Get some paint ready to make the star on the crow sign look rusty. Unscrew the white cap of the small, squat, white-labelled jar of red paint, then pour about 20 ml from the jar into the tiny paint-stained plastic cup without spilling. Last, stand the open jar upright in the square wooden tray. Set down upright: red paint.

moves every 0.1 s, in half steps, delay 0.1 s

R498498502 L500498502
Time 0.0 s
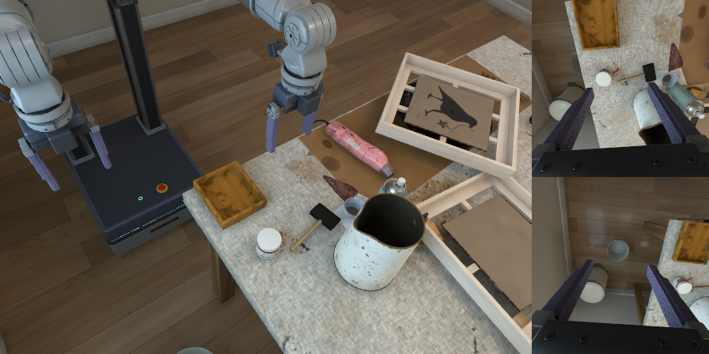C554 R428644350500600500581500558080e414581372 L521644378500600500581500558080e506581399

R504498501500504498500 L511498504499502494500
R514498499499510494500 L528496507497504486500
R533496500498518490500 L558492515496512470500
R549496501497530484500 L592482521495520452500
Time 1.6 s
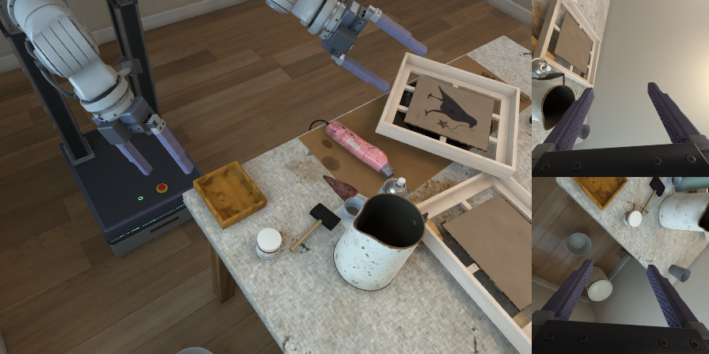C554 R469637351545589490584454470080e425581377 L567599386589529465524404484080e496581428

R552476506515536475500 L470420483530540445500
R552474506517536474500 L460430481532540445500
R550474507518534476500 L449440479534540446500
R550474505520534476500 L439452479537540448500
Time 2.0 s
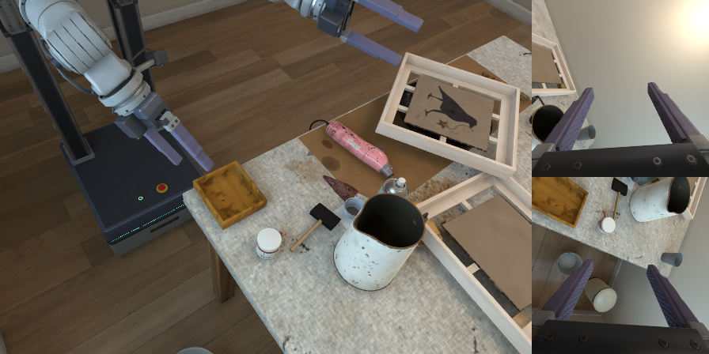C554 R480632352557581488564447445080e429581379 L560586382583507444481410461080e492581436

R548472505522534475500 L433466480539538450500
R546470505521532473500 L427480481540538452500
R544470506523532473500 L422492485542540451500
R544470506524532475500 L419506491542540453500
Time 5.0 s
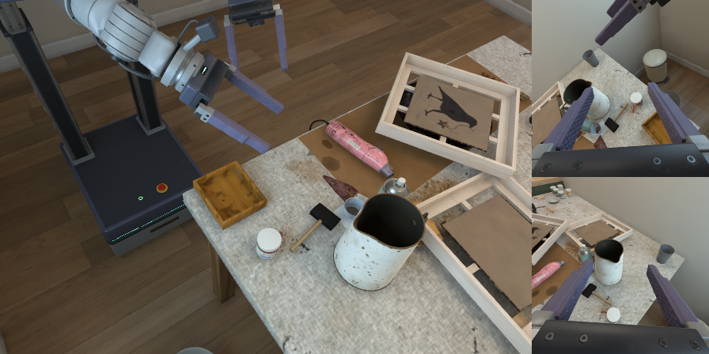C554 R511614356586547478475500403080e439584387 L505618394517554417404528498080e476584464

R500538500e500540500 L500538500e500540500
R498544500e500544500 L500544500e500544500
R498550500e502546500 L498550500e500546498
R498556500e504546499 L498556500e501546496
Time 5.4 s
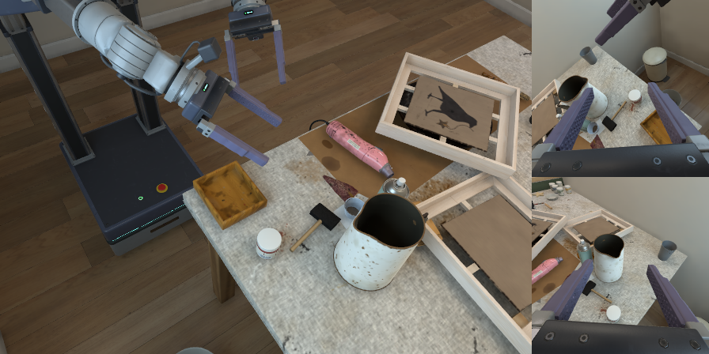C554 R511623356585547478475500403080e439593387 L505627394517554418404528498080e476593464

R500556502e504546499 L498556500e501546496
R500552502e502546500 L500552502498500498500e500546498
R498550500e502546500 L500552502e500546500
R498550500e500546500 L498550500e500546500
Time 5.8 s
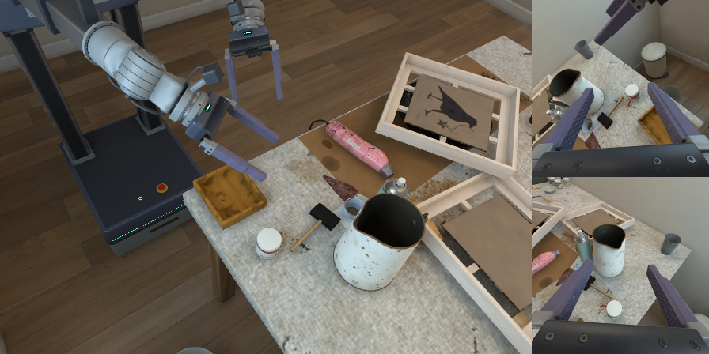C554 R511633356585548478475500403080e440603387 L505638394517555418404528499080e476603463

R498552500e502546500 L498552500e500546498
R500552500e502546500 L498552500e500546500
R500550500e502546500 L500550500e502546500
R498550502e500546500 L500550500e502546500
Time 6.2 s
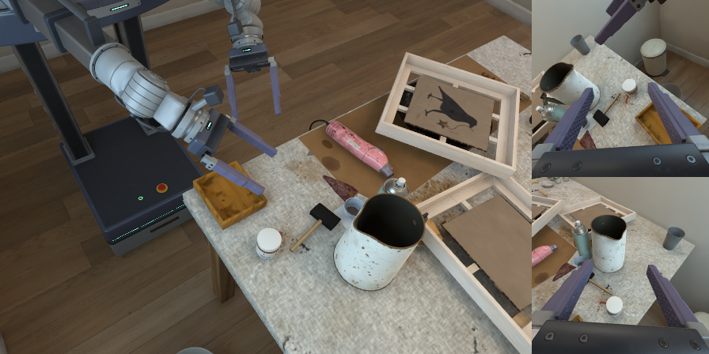C554 R511644356585549478475500403080e440613387 L505648394517555418404528499080e476613463

R498550502e500546500 L500552500e500546500
R498548500e500546500 L498548500e500546500
R500548500e500546500 L498550500e500546500
R500550500e500546500 L498550502e500546500
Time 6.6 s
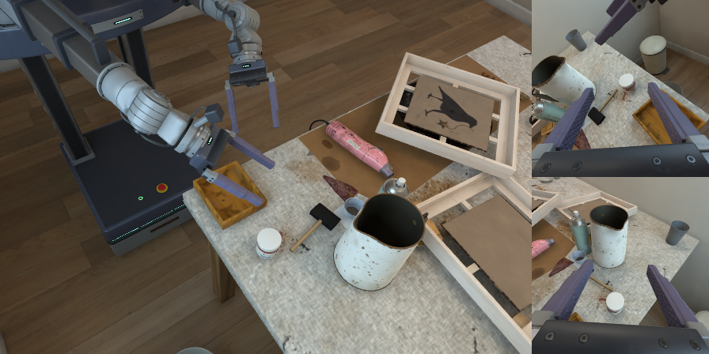C554 R511653356585548478475500403080e440623387 L505658394517555418404528499080e476623463

R500550500e502546500 L500550502e500546500
R498550500e500546500 L500550500e500546500
R498550500e500546500 L498550500e500546498
R498552500e500546500 L498552500e500546498
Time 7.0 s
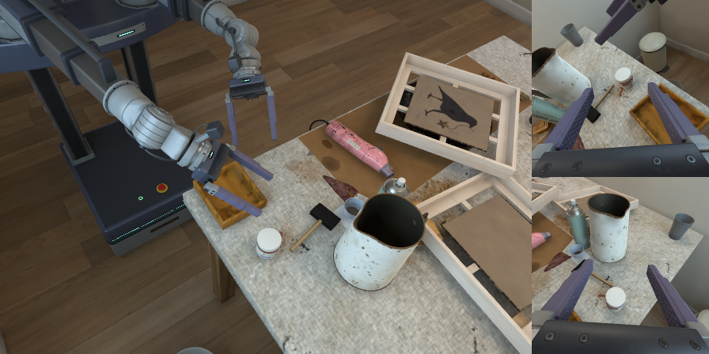C554 R511663356585548478475500403080e440633387 L505668394517555418404528499080e476633463

R498550500e502546500 L498552500e500546500
R500548500e500546500 L500548500e502546500
R500548500e500546500 L500550500e500546500
R500550500e500546500 L500550500e500546500
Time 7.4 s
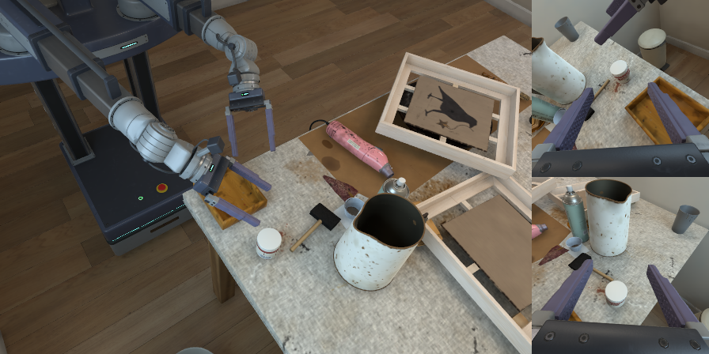C554 R511673356585548478475500403080e440643387 L505678394517555418404528499080e476643463

R498550500e500546500 L498550500e500546500
R498550500e500546500 L498550500e500546500
R498550500e500546500 L498550500e500546500
R500550500e502546500 L500552500e502546500
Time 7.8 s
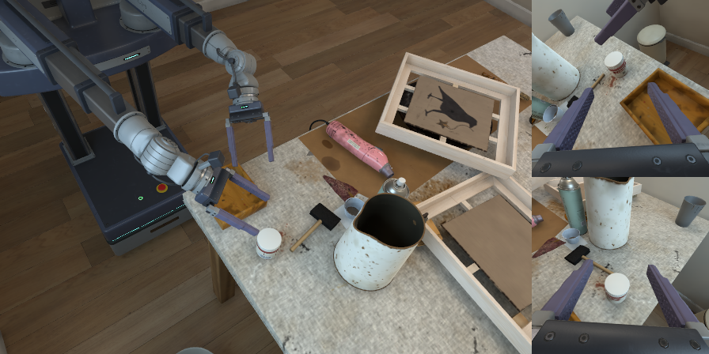C554 R511683356585548478475500403080e440653387 L505688394517555418404528499080e476653463

R500548500e500546500 L500548502e500546500
R500542502e498546502 L500542502e501546504
R498534502e496542503 L498534500e499542504
R498524500e498530500 L498524500e500530502
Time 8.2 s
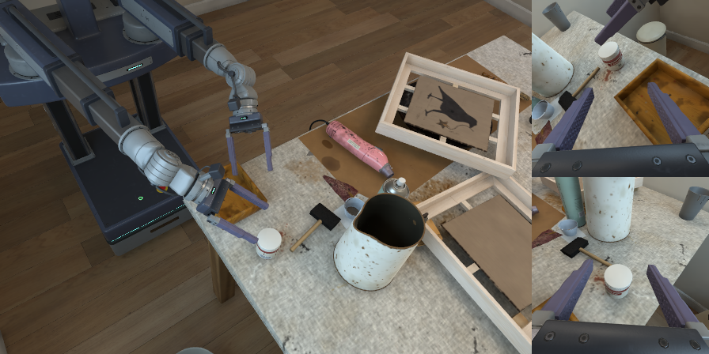C554 R511692356585547478475500403080e439663387 L505697394518554418404529498080e476663464

R498512498e500516500 L500512500e500516500
R500504500 L500504500
hold
hold
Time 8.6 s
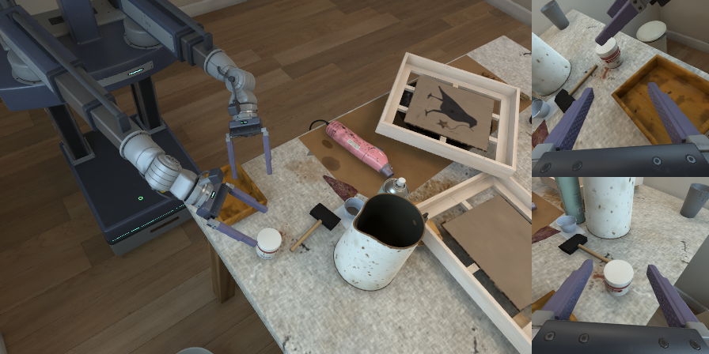C554 R511694356585547478475500403080e440665387 L505698394518554417404529498080e476665464

R498498500
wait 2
R506510499501500506500
R515524495503500514500
R527542493507500523500
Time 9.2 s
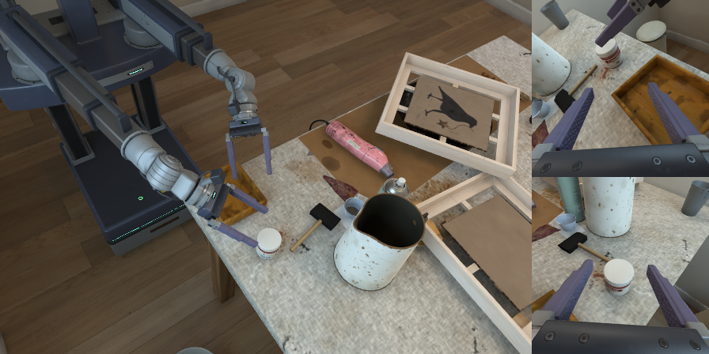C554 R512697356583551479475500403080e442665386 L505698394518554418404529498080e476665464

R531554492508500529500
R529548492507500527500
R519534494506500519500
R508518498504500511500
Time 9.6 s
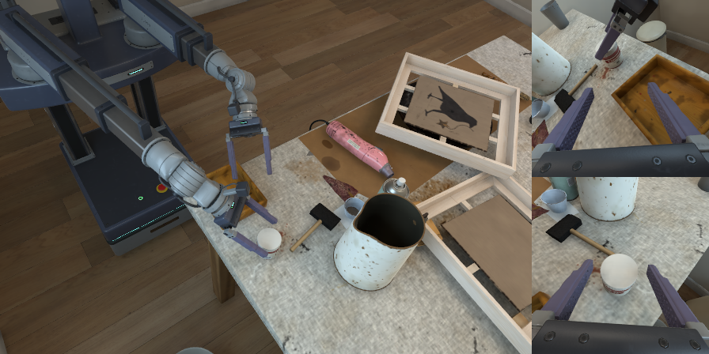C554 R518706354573566481475500403080e454665382 L505698394518554418404529498080e476665464

R502506500
hold
R498498500498500500460
R498498500498500500460
R500498500500500498460
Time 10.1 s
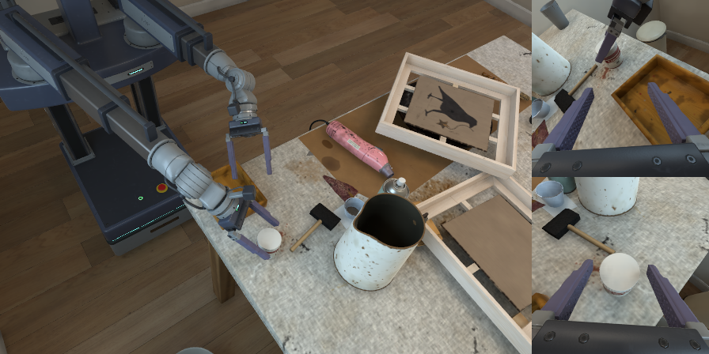C554 R518707354571568481475500403080e455665382 L505698394518554418404529498080e476665464

hold
R498498498500500500460
R498496500500500500460
R498496500500500500490
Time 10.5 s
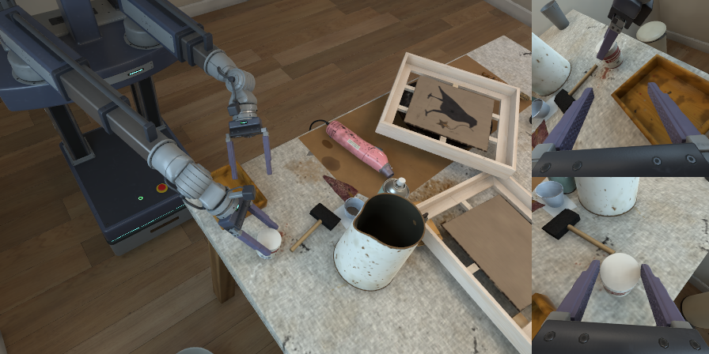C554 R518707354572567482475500403059e455665382 L505699394518553417404529498080e476665464

R500496500500500500490
R500498500500500500490
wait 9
R498496502
hold
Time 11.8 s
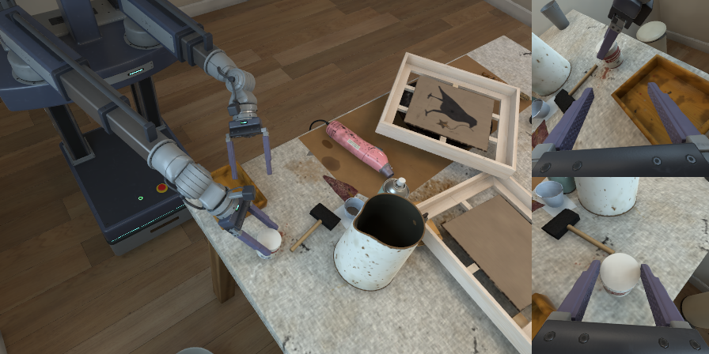C554 R518707354572567482475500403059e455665382 L505699394518553417404529498080e476665464

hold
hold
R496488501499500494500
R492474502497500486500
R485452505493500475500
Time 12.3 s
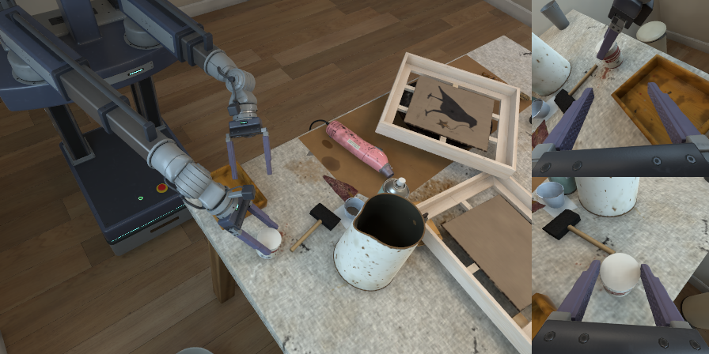C554 R518706354574565481475500403059e452665383 L505699394518553417404529498080e476665464

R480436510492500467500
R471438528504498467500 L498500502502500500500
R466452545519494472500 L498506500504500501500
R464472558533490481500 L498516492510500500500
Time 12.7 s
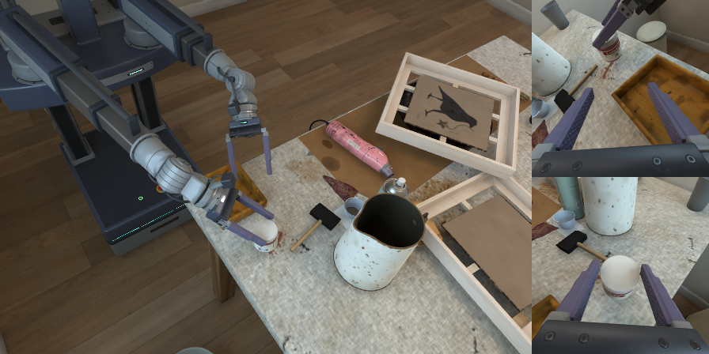C554 R513695358586548482476506403060e440665387 L505699394518554418404529498080e476665464

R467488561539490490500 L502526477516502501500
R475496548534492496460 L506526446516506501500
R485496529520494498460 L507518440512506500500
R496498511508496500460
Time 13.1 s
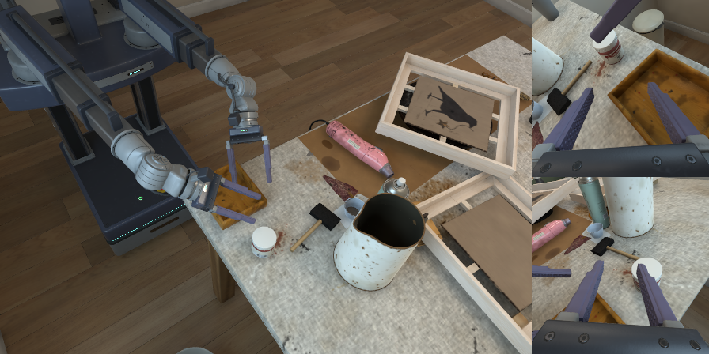C554 R507693368590544498483530406049e434665388 L506704387515562423404528503080e480665452

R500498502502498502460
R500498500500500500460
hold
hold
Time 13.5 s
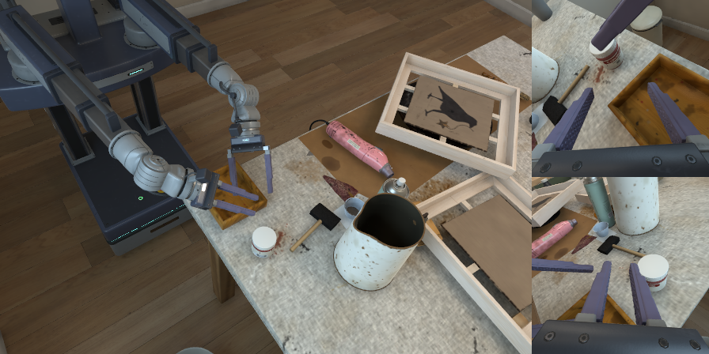C554 R507693369590544500484532407018e434665387 L506704385515563424404528504080e480665452

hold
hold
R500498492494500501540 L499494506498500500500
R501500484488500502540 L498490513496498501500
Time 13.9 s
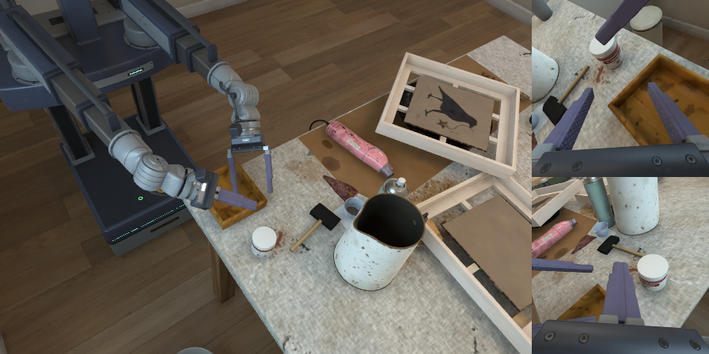C554 R507693369590545499484531406000e434665387 L506704385515563424404528504080e480665452

R502502469478500502540 L496484523492498500500
R502502457470500504540 L496480531490498500500
R501502453467500506540 L497478535488496500500
R502504457471500506540 L496478531490496500500
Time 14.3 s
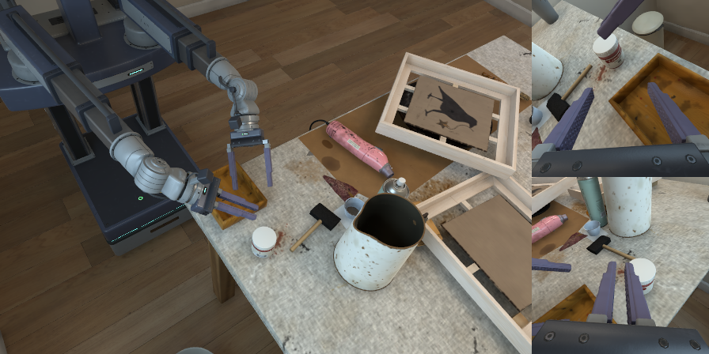C554 R508694362589546492484515402021e435665385 L505701390516558420404528501080e478665460

R500502469478500504540 L496484523492498500500
R501500482486500503540 L497490515
R498500492492500502536 L499494506498500498500
hold
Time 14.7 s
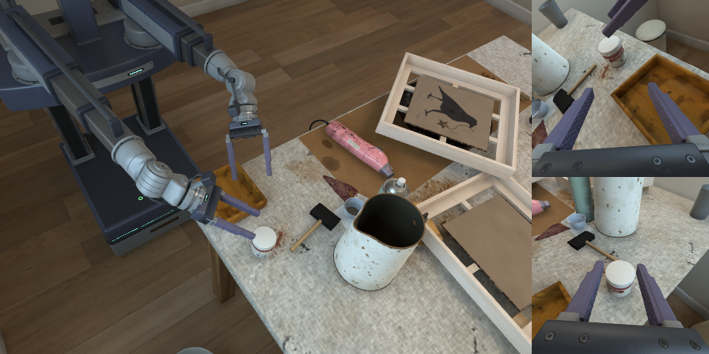C554 R508694356587547486484500401057e436665383 L505699394517554418404528498080e476665464

R500498500
hold
hold
hold
